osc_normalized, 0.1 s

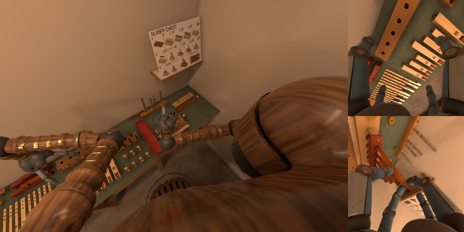R 552 -167 1025, 85 -27 -44, 43 -12 90, 100, tips 0 -60 179, 15 1 180, 0 59 179, -16 1 180. L 536 542 980, 0 0 -100, 0 -100 0, 195, tips 0 110 179, 110 0 179, 0 -110 179, -110 0 179. Base. Head -25 56. Camera 100 -30 1716, 50 -24 -83, -42 -91 0

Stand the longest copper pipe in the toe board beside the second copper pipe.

[0.000, 0.000, 0.000, 0.000, 0.000, 0.000, -0.02, 0.000, 0.000, 0.000, 0.111, 0.003, 0.036, 0.000, 0.000, 0.000, -0.105, 0.007, 0.035, 0.000, 0.000, 0.000, 0.000, 0.000, 0.000, -1.00, 0.000, 0.000, 0.000, 0.000, 0.000, 0.000, 0.000, 0.000, 0.000, 0.000, 0.000, 0.000, 0.000, 0.000, 0.000, 0.000, 0.000]
